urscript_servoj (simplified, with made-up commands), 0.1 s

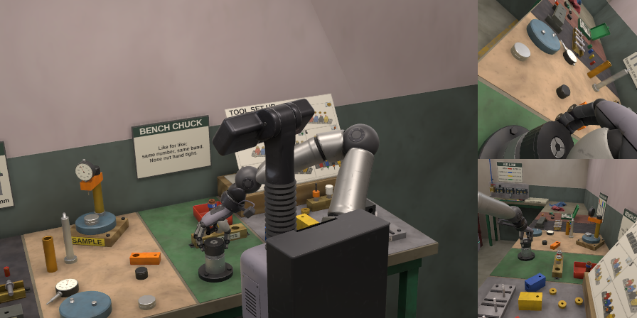R joints 160 39 36 129 136 29 173, 384 -21 83, 0 0 -100, 51 86 0, 44, tips 11 11 104, 19 68 105, 4 68 105, -9 36 46. Torso joints 634. Base. Camera -962 700 867, 81 -48 -34, -53 -85 -4
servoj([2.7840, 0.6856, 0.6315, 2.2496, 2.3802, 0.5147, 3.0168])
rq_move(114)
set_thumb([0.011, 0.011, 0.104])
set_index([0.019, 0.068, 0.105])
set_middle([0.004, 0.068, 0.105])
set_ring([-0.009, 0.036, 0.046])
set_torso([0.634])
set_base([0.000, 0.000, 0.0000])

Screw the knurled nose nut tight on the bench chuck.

servoj([2.7740, 0.6844, 0.6427, 2.2412, 2.3826, 0.5236, 3.0029])
rq_move(161)
set_thumb([0.014, 0.030, 0.101])
set_index([0.019, 0.059, 0.104])
set_middle([0.005, 0.059, 0.103])
set_ring([-0.009, 0.036, 0.047])
set_base([0.000, 0.000, 0.0002])
